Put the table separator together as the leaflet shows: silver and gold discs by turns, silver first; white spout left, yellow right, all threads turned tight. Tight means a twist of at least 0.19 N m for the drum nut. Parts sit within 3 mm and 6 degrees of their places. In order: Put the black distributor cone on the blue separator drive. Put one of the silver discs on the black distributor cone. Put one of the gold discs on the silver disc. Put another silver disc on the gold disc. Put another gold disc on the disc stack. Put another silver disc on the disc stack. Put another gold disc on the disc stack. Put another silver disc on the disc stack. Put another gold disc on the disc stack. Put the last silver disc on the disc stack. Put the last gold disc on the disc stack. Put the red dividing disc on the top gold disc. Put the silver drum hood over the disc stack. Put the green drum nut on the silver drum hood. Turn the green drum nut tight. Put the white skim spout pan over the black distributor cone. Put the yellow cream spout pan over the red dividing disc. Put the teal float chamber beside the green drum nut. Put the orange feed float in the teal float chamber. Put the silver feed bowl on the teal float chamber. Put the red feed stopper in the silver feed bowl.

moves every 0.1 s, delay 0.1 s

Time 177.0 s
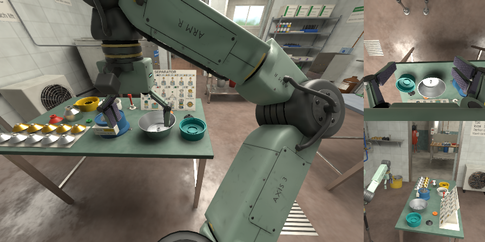C535 R475547312500600500400500505120e553530300

hold
R500498500
R500492500e500492500
R500484500e500484500
R500478500e500478500
R500473500e498476500
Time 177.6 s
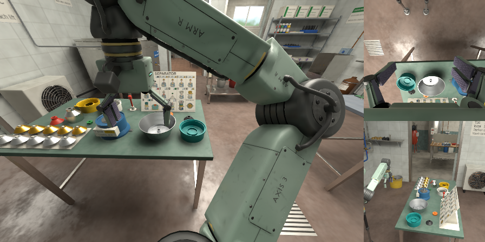C535 R475546312500600500400500505120e552529299

R500475500e499477500
R500477500e499478500
R500480500e500479500
R500478500e500478500
R500479500e500478500
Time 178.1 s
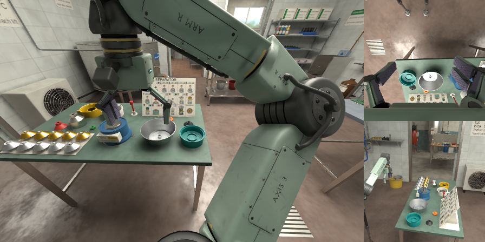C535 R475545312500600500400500505120e552529299

R500479500e500479500
R500480500e500479500
R500483500e501480500
R500489500e502485501
hold
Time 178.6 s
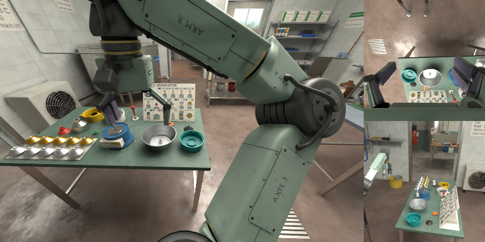C535 R475546312500600500400500505120e553530300

hold
hold
hold
hold
B500501500
B502504500
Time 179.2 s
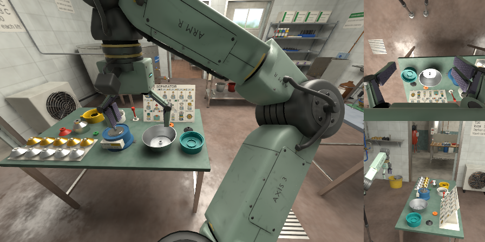C535 R475547312500600500400500505120e553530300

B505509501
B508515502
B511521502
B513526502
B515530502
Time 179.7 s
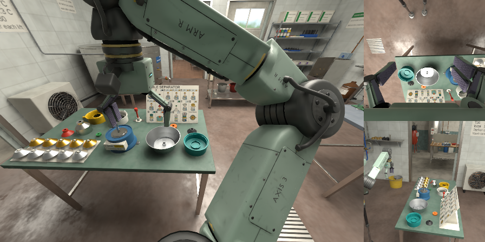C535 R475547312500600500400500505120e553530300

B517534503
B519537503
B521539504
B522542504
B522544504
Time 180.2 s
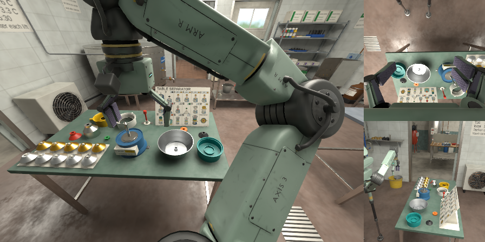C535 R475547312500600500400500505120e552530300

B522544504
B523544504
B522543503
B522542503
B520540504
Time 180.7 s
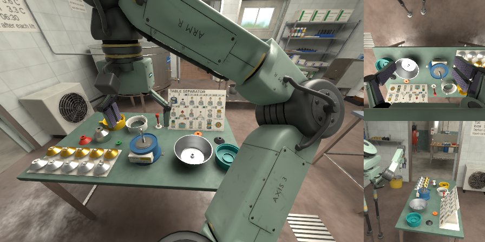C535 R475547312500600500400500505120e552530300

B518536504
B517533503
B515528502
B512523502
B509518502
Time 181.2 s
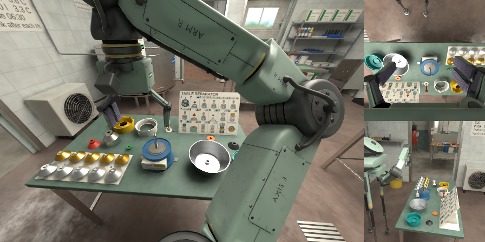C536 R475547312500600500400500505120e553530299

B507513501
B504508500
hold
hold
hold
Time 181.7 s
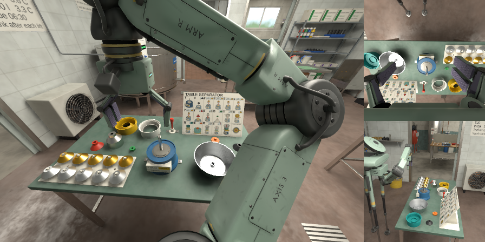C535 R475547312500600500400500505120e553530300

hold
hold
hold
hold
R510507506500502500500
R520515512500504500500
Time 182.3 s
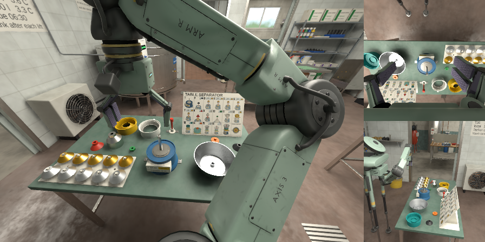C535 R476548312500600500400500506120e554531300

R531522519500506500500e525520492
R537526523500508500500e529523488
R540528524500509500500e530526486
R540529524500509500500e528519479
R540529524500508500500e525512474
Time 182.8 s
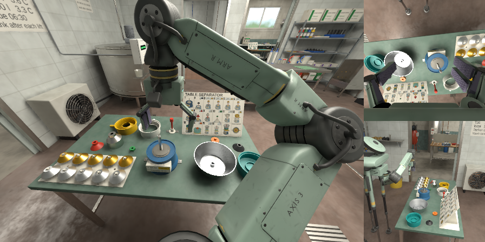C536 R494561324500600500402500520120e568542293

R539528524500508499500e522506471
R539528524501508499500e518505472
R540528524501509500500e517511478
R540528524501509500500e515515484
R540529525500509500500e511506482
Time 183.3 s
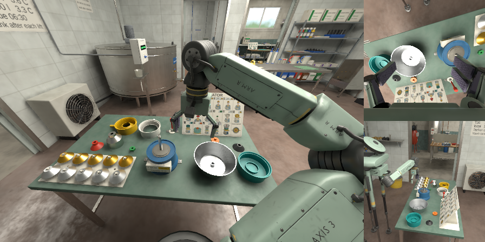C535 R515576337500600500406500535120e578548281

R540529525500508500500e509505483
R540527524501508499500
R540528525501509499500
R539529526501509500500
R539529525501508500500
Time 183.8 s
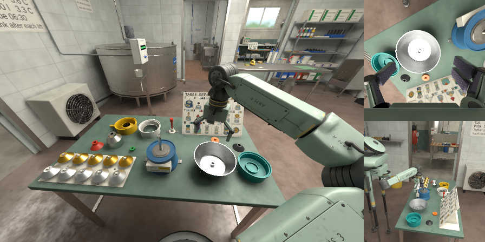C535 R536591350499600499413500549120e583554276

R539528525501508499500
R540528525501509499500
R540528525501509499500
R539528525501508500500
R540529526501509500500
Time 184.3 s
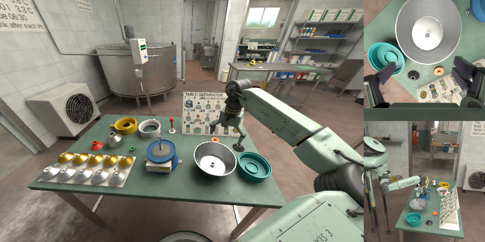C535 R557607363499600499421500561120e584563279

R539529526501509499500
R539529526501509499500
R538528525500508499500
R539527525501508499500
R539527526501508499500
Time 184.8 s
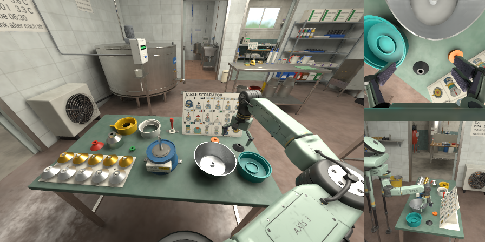C535 R578622376500600499432500573120e582571286

R536526524501508500500
R528521520501507500500
R520515515501505499500
R510507509
R503502504
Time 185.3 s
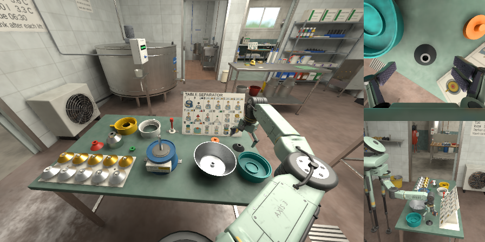C535 R591632384499600499439500580120e578576295

hold
hold
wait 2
R500499501
hold
hold
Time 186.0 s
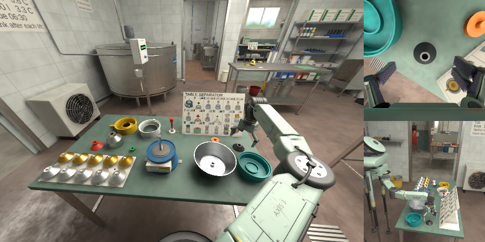C535 R591631385500600500439500580120e578576295

hold
R499504500500500500470
R498509499
R498512499
R498513499
R498516500
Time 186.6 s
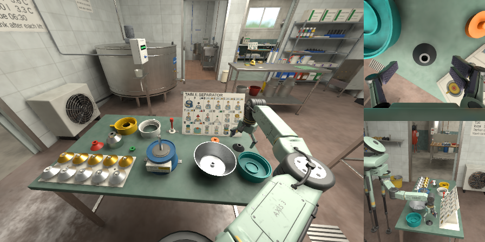C535 R590635384500600500439500580107e578578295

R499519500
R500522500
R500521500
R500514500
hold
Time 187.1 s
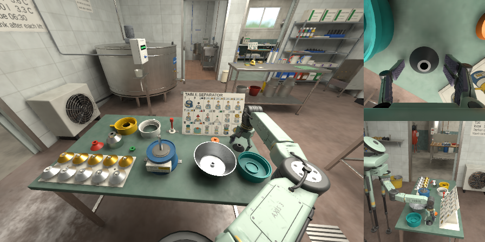C535 R590645384500600500439500580090e578582295

hold
hold
R500500500500500500476
hold
hold
hold
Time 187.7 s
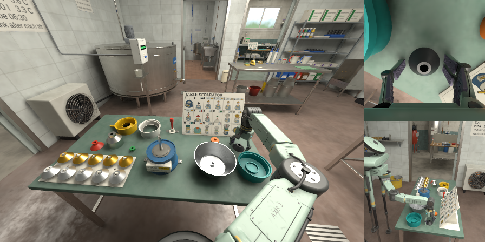C535 R590645384500600500439500580081e578582295

hold
hold
hold
R500502500500500500493
R499495500500500500504
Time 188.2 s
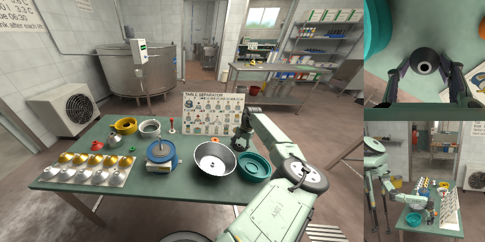C535 R590645384500600500439500580070e579582295

R497482499
R489469498
R477461495
R465462492
R458464491
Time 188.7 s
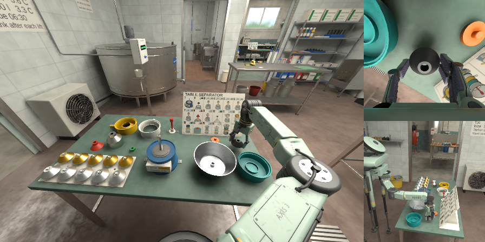C535 R581630382501600501439500580070e580574292

R454469490
R451472490
R450475490
R451476490
R449477489
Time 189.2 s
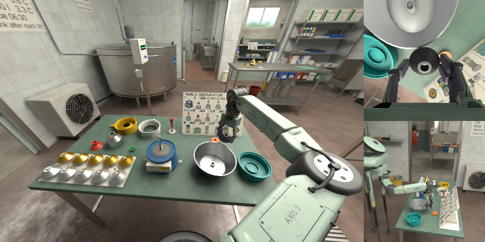C535 R559617378501600500439500580070e580568290

R448478489
R449479489
R448479489
R449481490
R448481490
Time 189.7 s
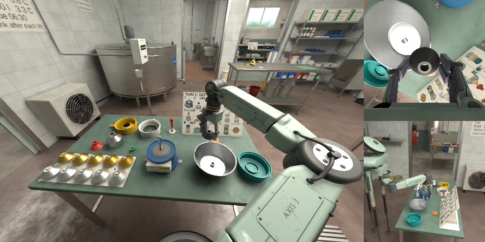C535 R530605371501600500439500580070e575559294

R447481489
R449481489500501501500
R449482489
R449483489
R447484489
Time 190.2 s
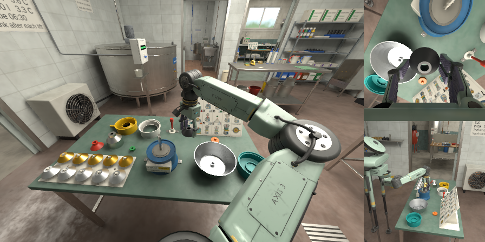C535 R503595365500600500440500580070e566552302

R448485489
R448488489
R448491489
R455498491
R471507494
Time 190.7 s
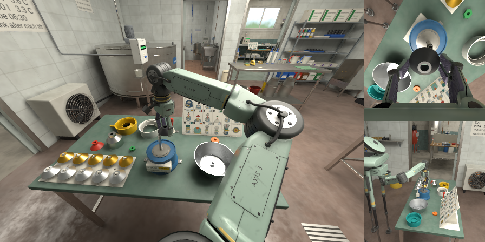C535 R477590359500600500440500580070e552546312

R485511497
hold
hold
R500499500
hold
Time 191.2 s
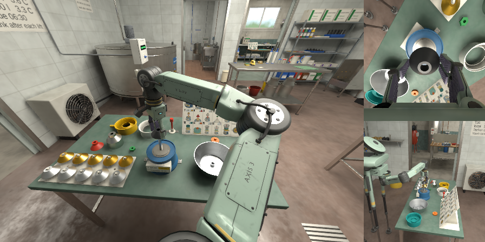C535 R473593358500600500440499580070e550547314

R500501500
R500503501
R500506501
R500508500
R500509500
R501509500
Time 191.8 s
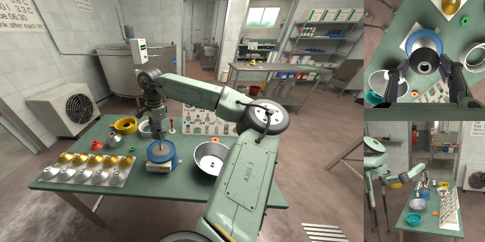C535 R473595358500600500440500580070e551547314

R500509500
R500509500
R500507500
hold
hold
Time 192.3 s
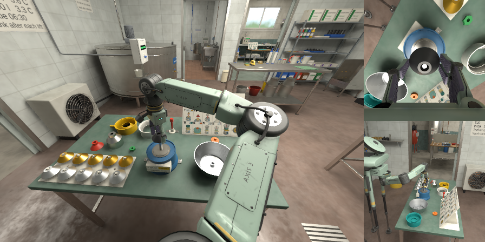C535 R473600358500600500440500580070e551550314

hold
hold
R500510500
R500520500
R500530500
R500533500
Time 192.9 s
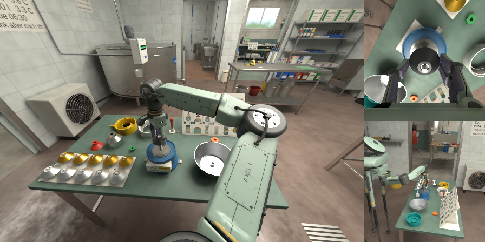C535 R473607358500600500440500580070e552553315

R500532500
R500528500
R500520500500500500500
R500513500
R500506500
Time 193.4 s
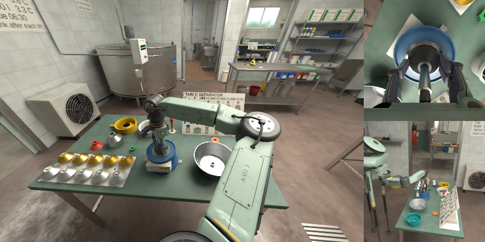C535 R473620358500600500440500580070e553559317

R500502500
hold
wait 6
R501500499500500500516
hold
R500500500
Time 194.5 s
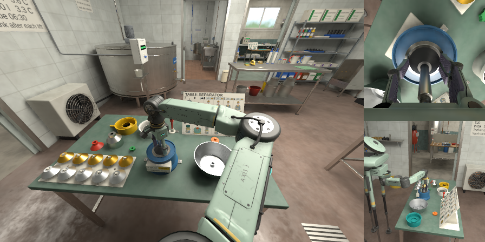C535 R473620358500600500440500580071e553559317

hold
hold
hold
R500494500
R500483500
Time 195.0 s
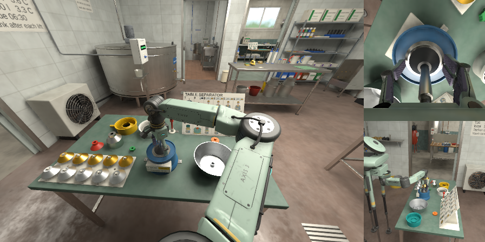C535 R473620358500600500440500580086e553559317

R500476500
R500475500
R500483500
R500492500
hold
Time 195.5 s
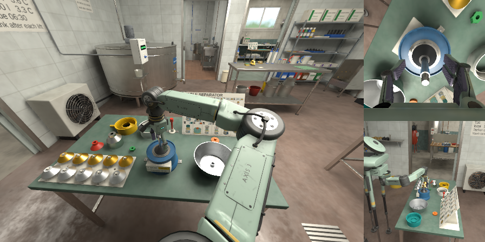C535 R473610358500600500440500580086e553554316

hold
hold
B500501500
B500505500
B500510500
B500516500
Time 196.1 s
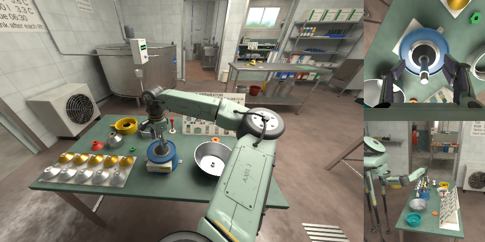C535 R473610358500600500440500580086e552554316

B500521500
B500526500
B500530500
B500535500
B500538500
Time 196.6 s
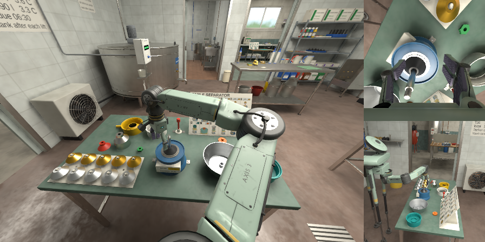C535 R473610358500600500440500580086e552554316

B500541500
B500542500
B500544500
B500543500
B500544500
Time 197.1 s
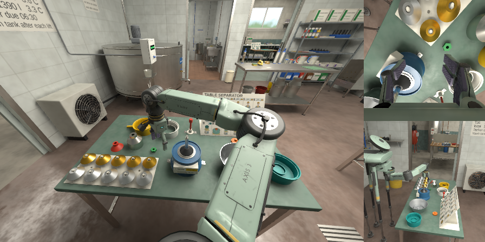C535 R473610358500600500440500580086e552554316

B500544500
B500543500
B500540500
B500537500
B500533500
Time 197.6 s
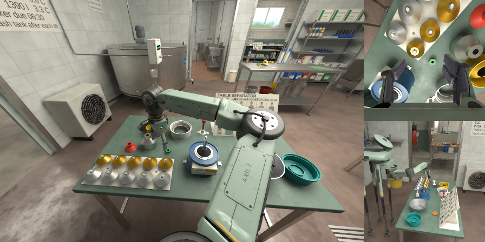C535 R473610358500600500440500580086e553554316

B500529500
B500524500
B500520500
B500515500
B500510500
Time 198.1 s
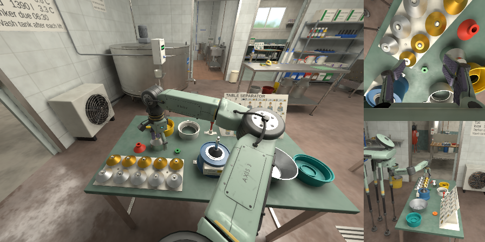C535 R473610358500600500440500580086e553554316

hold
hold
hold
R487503495500499500500
R472506490500498500500
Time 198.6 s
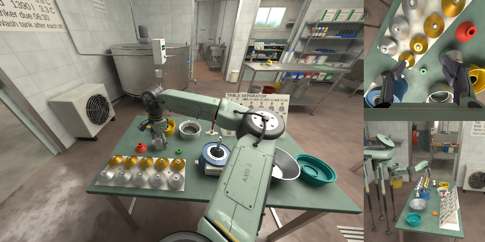C535 R471610358500600500440500580086e552554316

R458510485500497500500
R451512482500496500500
R448512481500496500500
R446512480500496500500
R447512481500496500500
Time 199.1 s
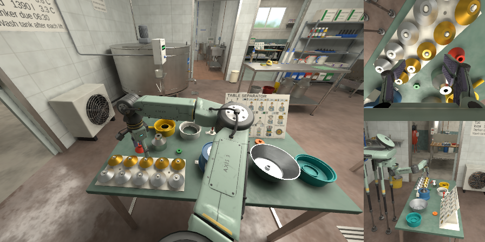C535 R449616349500600500435500576086e538555324

R447512480500495501500
R448512481500496501500
R447511481500496501500
R448512481500496501500
R452511482500496501500
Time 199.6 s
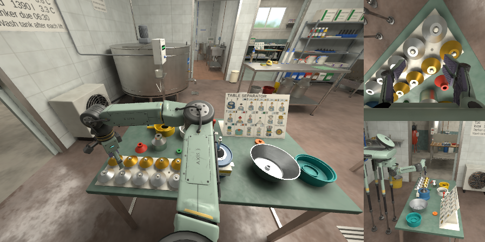C535 R419622338500600500429500571086e509557333

R459509485500497500500
R470506490500498500500
R484503494
R495501498501499501500
R500500500
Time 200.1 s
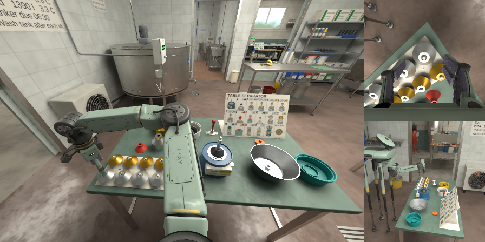C535 R405625333500600500427500568086e495559333

hold
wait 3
R499500500
hold
hold
hold
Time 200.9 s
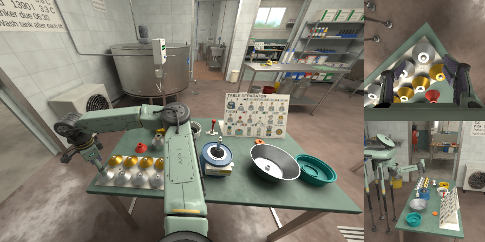C535 R405625333500600500426500568086e496559333

R501510500
R502520500
R501527500
R501528500
R500525499
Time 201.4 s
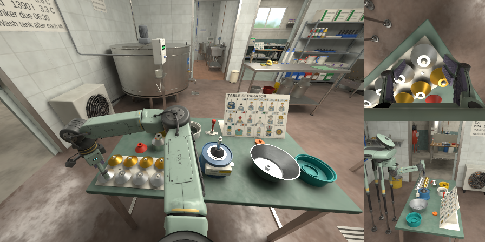C535 R406635333500600500426500568086e496564334

R500520499
R500511499
hold
hold
R500500501499501500484
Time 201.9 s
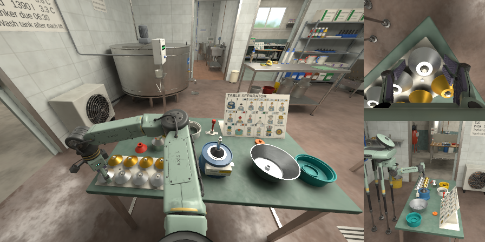C535 R406641333500600500426500568086e495567335

hold
R500500500500500500500
hold
hold
hold
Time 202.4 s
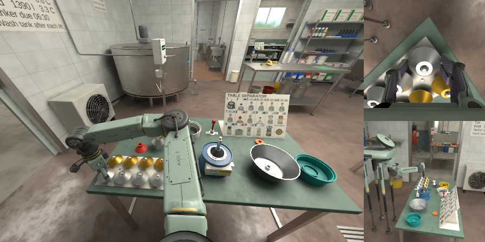C535 R406641333500600500427500568074e495567335

R500500500500500500493
R500500500500500500504
R500498500
R500487500
R501473500
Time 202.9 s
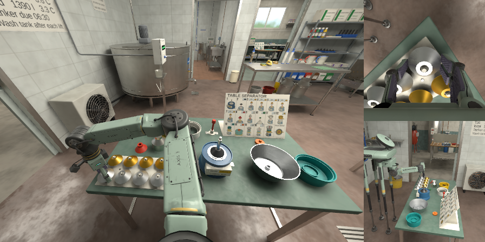C536 R406639333500600500427500568074e496566335

R506460501
R514454502
R526457504
R536463506
R544470507
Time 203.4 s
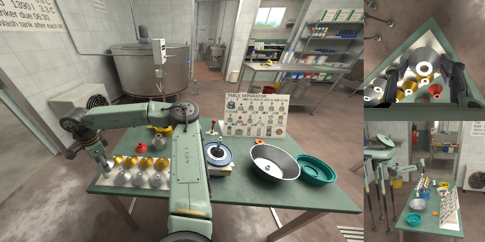C535 R416617334499600500427499568074e507555332

R547474507
R550479507
R550481507
R552483508
R552485508
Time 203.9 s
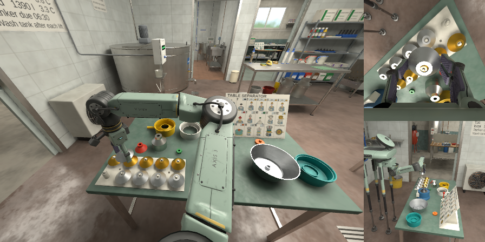C535 R442606338499600500427499568074e531551326

R553487508
R554488508
R554489508
R552491507
R554491508
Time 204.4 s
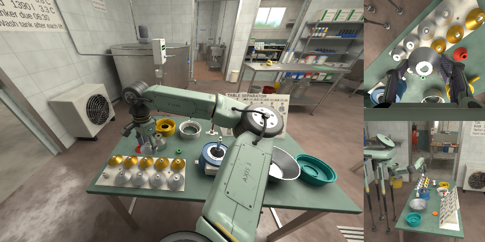C535 R469600343499600500427499568074e554552313

R554491508
R553492508
R553492508
R554492508
R553493508e522495467
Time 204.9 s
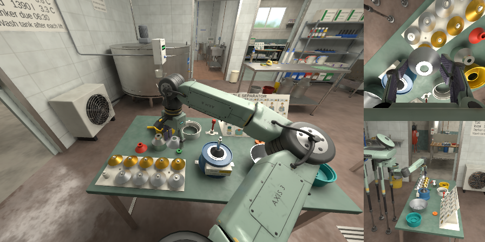C535 R498595347499600500427500568074e571556299

R553494508500501499500e518487465
R554494508e517494468
R553495508
R552496508e513505478
R553498508e509493474
